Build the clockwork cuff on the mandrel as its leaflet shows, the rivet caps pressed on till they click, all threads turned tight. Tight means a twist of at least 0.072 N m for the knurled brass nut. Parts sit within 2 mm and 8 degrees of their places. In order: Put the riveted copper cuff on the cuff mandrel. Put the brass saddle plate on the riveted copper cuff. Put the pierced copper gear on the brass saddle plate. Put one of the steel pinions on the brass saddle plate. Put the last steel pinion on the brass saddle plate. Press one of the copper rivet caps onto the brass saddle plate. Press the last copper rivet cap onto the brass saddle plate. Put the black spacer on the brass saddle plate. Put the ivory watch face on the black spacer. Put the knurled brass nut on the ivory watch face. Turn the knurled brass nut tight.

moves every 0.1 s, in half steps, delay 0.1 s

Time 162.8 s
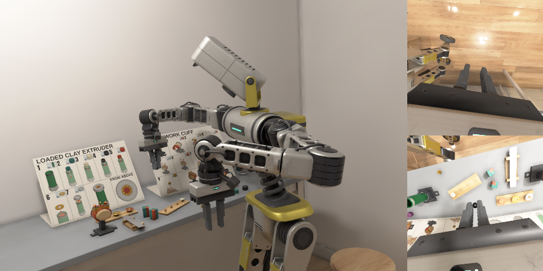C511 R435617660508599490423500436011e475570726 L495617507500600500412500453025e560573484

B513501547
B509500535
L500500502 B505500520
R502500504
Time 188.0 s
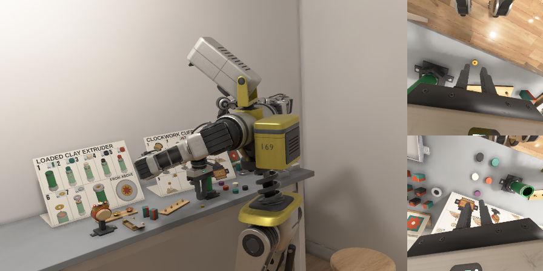C511 R513617728500600499458499409019e584570736 L481651662500600500430500428025e437598604

L501546502
L500552500
L500542500
L500524500
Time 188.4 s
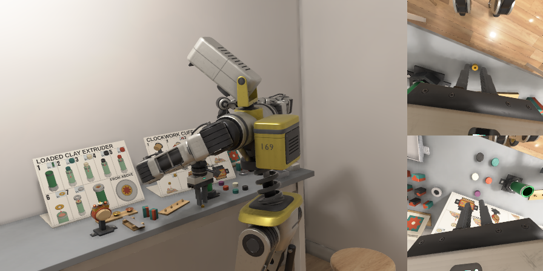C511 R513617728500600499458499409019e584570736 L481660662500600500430500428025e439601604

hold
hold
L500500500500500500475
hold
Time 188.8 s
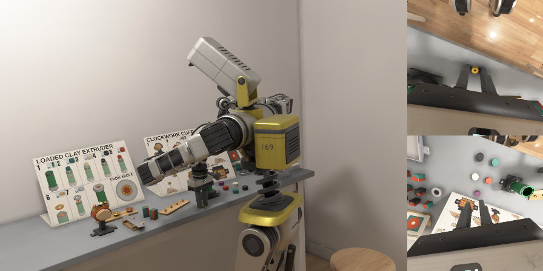C511 R513617728500600499458499409019e584570736 L481662662500600500430500429025e439603603

hold
hold
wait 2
L500480500500498500500
L500464500500496500500
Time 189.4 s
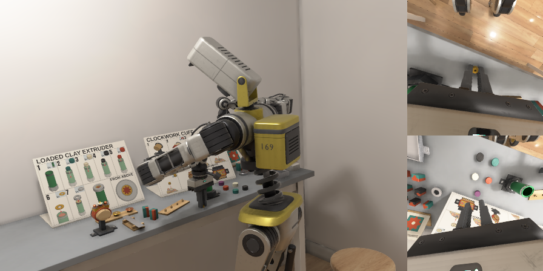C511 R513617728500600499458499409019e584570736 L481661662500600500430500428013e439603603

L500462500500494500500
L500464500500492500500e491480503
L496452499500488500500
L490434497500482500500
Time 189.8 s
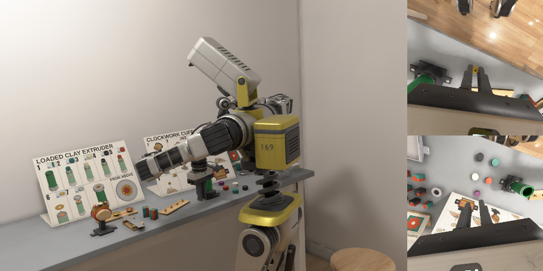C511 R513617728500600499458499409019e584570736 L481653662500600500434500425013e438599604

L481420490500474500500
L469414485500468500500e478458486
L454420478498464501500e471438476
L442434474498462501500e470444462
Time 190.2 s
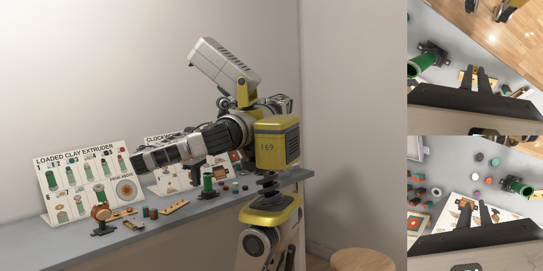C511 R513617728500600499458499409019e584571736 L477637660500600501448501414013e434592602

L431452467499462498500e472464444
L421466462499462498500
L411480459500464500500
L406490457501464502500
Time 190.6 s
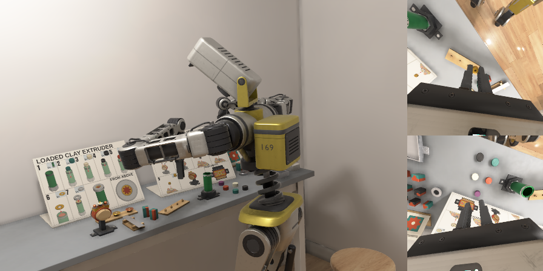C511 R513617728500600499458499409019e584571736 L460625652501600500479500402013e427583591

L403498454498464501500
L401500452498464501500
L401500454500464500500
L401500454501464502500
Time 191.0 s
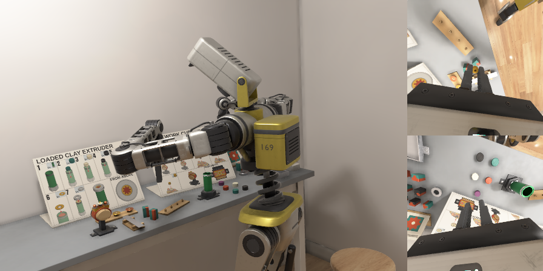C511 R513617728500600499458499409019e584571736 L438624642500600500506500400013e425582574

L401500454501464502500
L401500454500464500500
L401500454498466501500e504486463
L401500454498466501500
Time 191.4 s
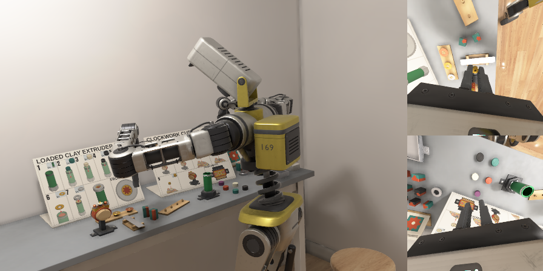C511 R513617728500600499458499409019e584571736 L416624632501600500533500406013e426581562

L403500454501464502500
L406500455501466502500
L416500462500470500500
L432500469500476500500
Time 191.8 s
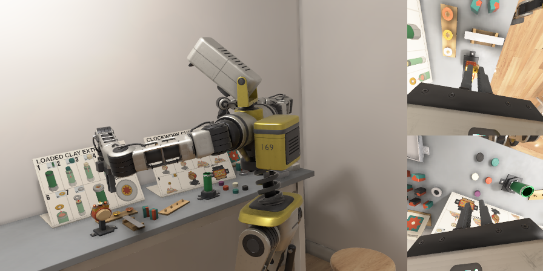C511 R513617728500600499458499409019e584571736 L397624623500600500554500416013e426579558

L454500478499482503500
L472502487499490503500
L485508495
L496514499500498500500
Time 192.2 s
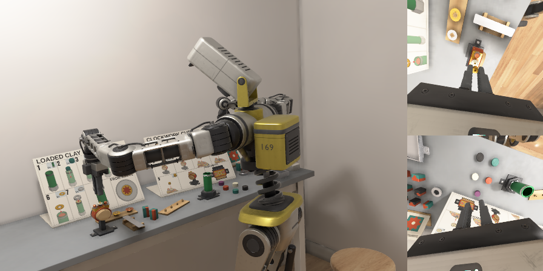C511 R513617728500600499458499409019e584571736 L386625618500600500566500425013e426578558

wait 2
L500500500
hold
L500502500
L500512500
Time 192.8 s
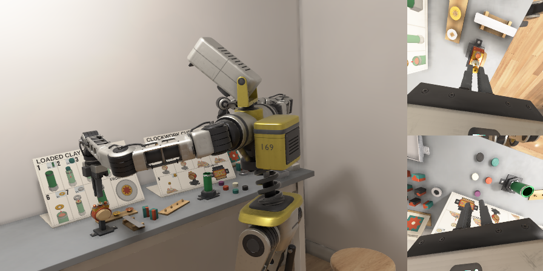C511 R513617728500600499458499409019e584571736 L386626618500600500566500425013e426579559

L502522499
L502522499
L499516498
L500512500
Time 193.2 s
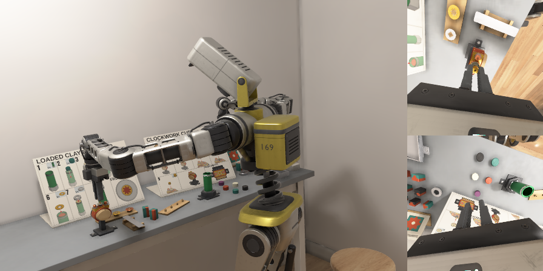C511 R513617728500600499458499409019e584571736 L386630618500600500566500425013e426581558

L500510500
L500508500
hold
hold
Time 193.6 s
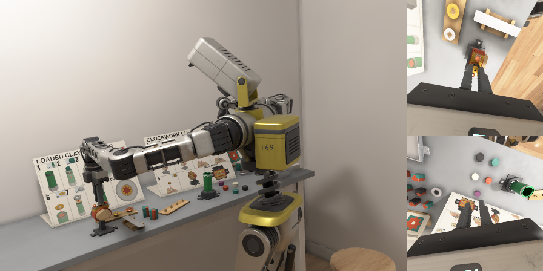C511 R513617728500600499458499409019e584571736 L386632618500600500566500425013e426582558

L500502500
L500504500
hold
L500504500500508500500
L500504500500542500500
L500504500500580500500e499492498
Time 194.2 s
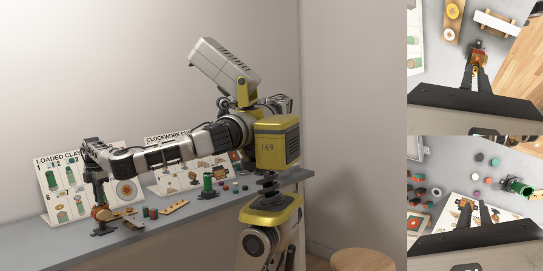C511 R513617728500600499458499409019e584571736 L386632618500600500564500423013e426582558

L500504500500598500500
L500504500500602500500
L500504500500604500500
L500504500500604500500
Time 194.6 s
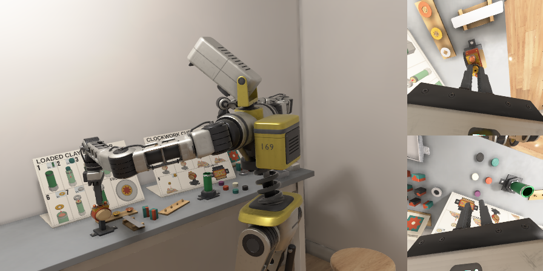C511 R513617728500600499458499409019e584570736 L386632618500600500513500401013e426580558

L500504500500602500500e498494501
L500504500498602501500
L500504500498602501500
L500504500500602500500
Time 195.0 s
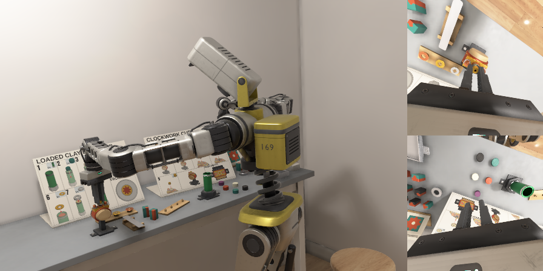C511 R513617728500600499458499409019e584571736 L386632618500600500440500420013e426580558

L500504500500602500500
L500504500500604500500e499490498
L500504500498604501500
L500504500498602501500
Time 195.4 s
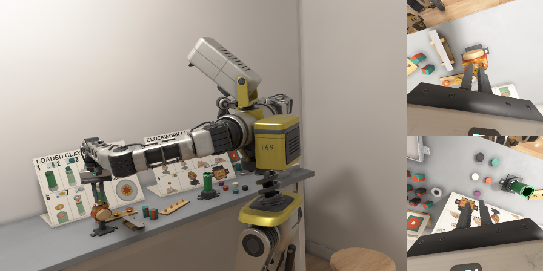C511 R513617728500600499458499409019e584570736 L386632618500600500400500494013e426579558

L500504500500602500500
L500504500500602500500
L500504500500602500500
L500504500500602500500
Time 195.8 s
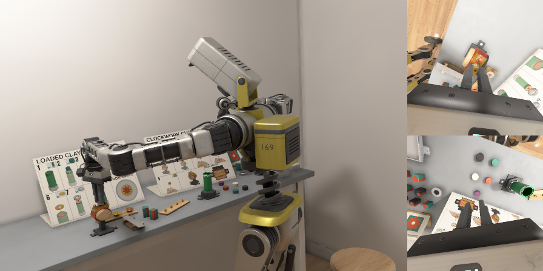C511 R513617728500600499458499409019e584571736 L386632618500600500424500565013e426578558

L500504500500602500500e499492498
L500504500500604500500
L500504500500604500500
L498504501500602500500
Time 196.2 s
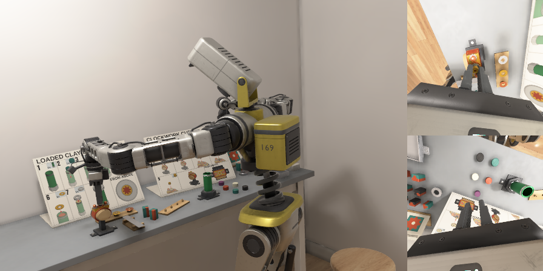C511 R513617728500600499458499409019e584571736 L386632618500600500481500598013e426577558

L498504501500602500500
L498504501501596502500
L500504500501560502500
L500504500500522500500
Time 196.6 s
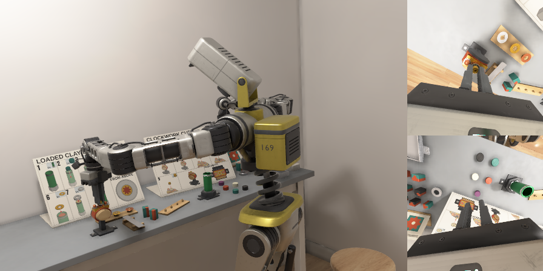C511 R513617728500600499458499409019e584571736 L386632618500600500561500579013e426578558

hold
hold
L498504501500500500510
hold
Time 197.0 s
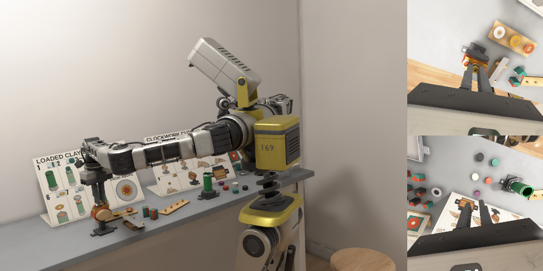C511 R513617728500600499458499409019e584571736 L386632618500600500568500573013e426578558

hold
hold
L502500499500492500500
L500500500500456500500e501494497
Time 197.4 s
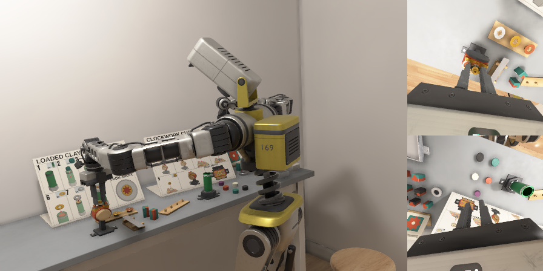C511 R513617728500600499458499409019e584571736 L386633618500600500568500573023e426578558

L499500498500416500500
L500500500500398500500
L500500500500396500500
L500500500500396500500
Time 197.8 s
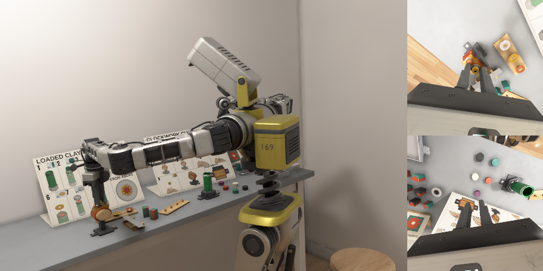C511 R513617728500600499458499409019e584570736 L386633618500600500522500598023e426578558

L500500500500396500500e500498500
L500500500500396500500
L500498500500394500500
L500500500500394500500
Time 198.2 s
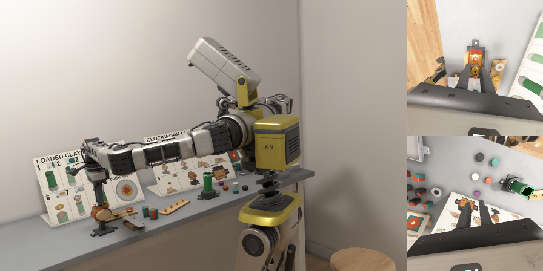C511 R513617728500600499458499409019e584570736 L386633618500600500446500584023e426578558

L500500500500396500500e500500500
L500500500500396500500
L500500500500396500500
L500502500500396500500
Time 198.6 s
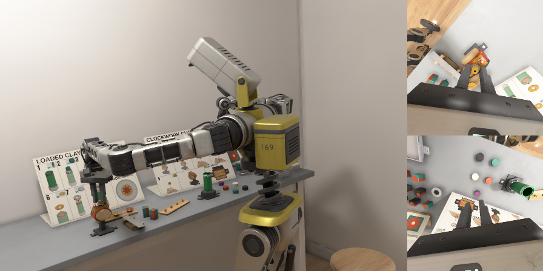C511 R513617728500600499458499409019e584571736 L386633618500600500402500521023e426579558

L498500501500394500500e502502499
L500500500502394499500
L501500502502396499500
L500500500500396500500e500500500
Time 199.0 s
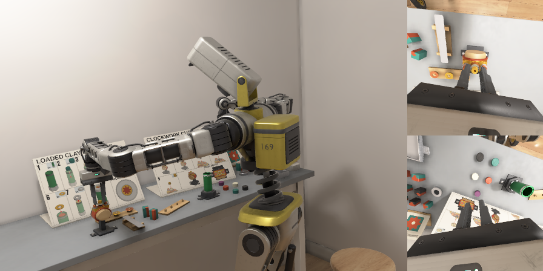C511 R513617728500600499458499409019e584570736 L386633618500600500412500453023e426580558

L500500500500396500500
L500500500500396500500
L500500500500396500500
L500500500500394500500e500500500
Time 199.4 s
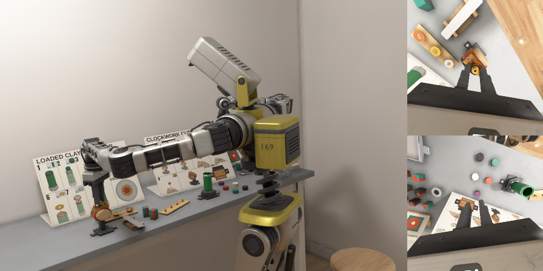C511 R513617728500600499458499409019e584570736 L386633618500600500481500402023e426581558

L500500500500394500500
L500498500500396500500
L500500500502396499500
L500500500502396499500
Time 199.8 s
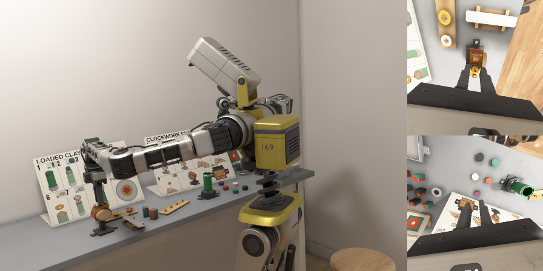C511 R513617728500600499458499409019e584570736 L386633618500600500557500418023e426581558

L500500500500396500500e500500500
L500500500500396500500
L500500500500402500500
L500502500500438500500
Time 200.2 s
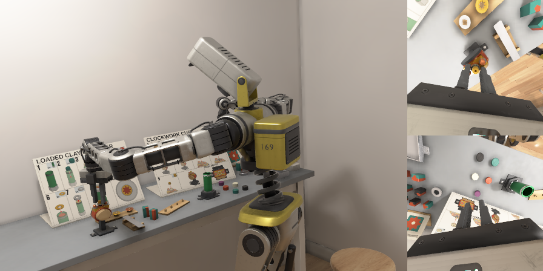C511 R513617728500600499458499409019e584570736 L386633618500600500599500483023e426582558

L500500500
hold
hold
L500500500500500500477
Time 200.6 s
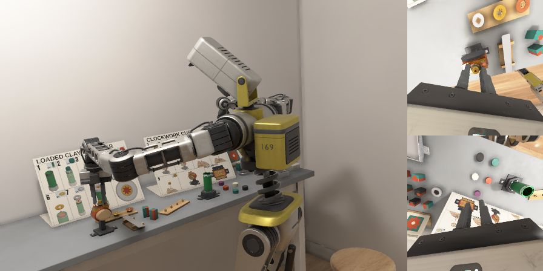C511 R513617728500600499458499409019e584570736 L386633618500600500599500510023e427583558

hold
hold
hold
L500500500500508500500
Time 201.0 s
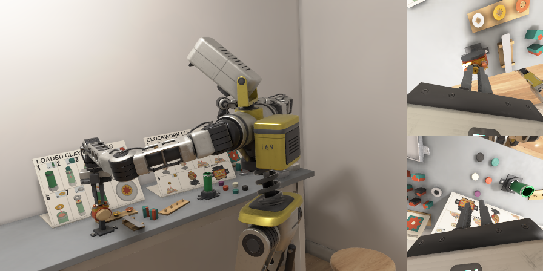C511 R513617728500600499458499409019e584570736 L386633618500600500599500510013e427583558

L500500500500544500500
L500500500500584500500e498494501
L500500500500602500500
L500500500500604500500
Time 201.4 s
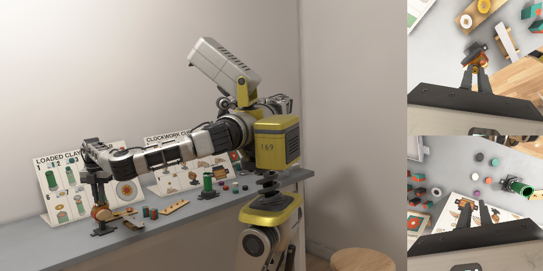C511 R513617728500600499458499409019e584570736 L386633618500600500595500468013e426582558

L500500500498604501500e498492501
L500500500498604501500
L500500500500604500500
L500500500500604500500
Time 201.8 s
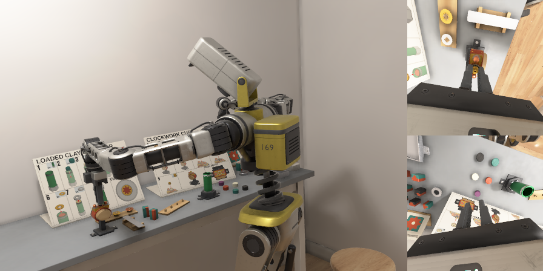C511 R513617728500600499458499409019e584571736 L386633618500600500544500410013e426581558

L500500500500604500500
L500500500500606500500e498490501
L498500501500606500500
L498500501498604501500
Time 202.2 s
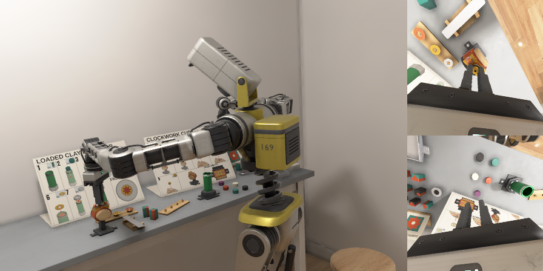C511 R513617728500600499458499409019e584571736 L386633618500600500466500406013e426580558

L500500500499604503500
L500500500501604502500
L499500498500604500500
L497500499500606500500e498490501
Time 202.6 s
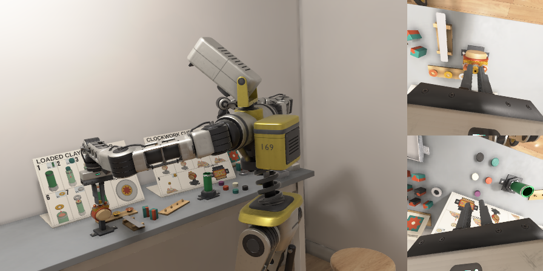C511 R513617728500600499458499409019e584571736 L386633618500600500409500457013e426580558

L498500501500606500500
L500500500501604502500
L500500500501604502500
L500500500500604500500
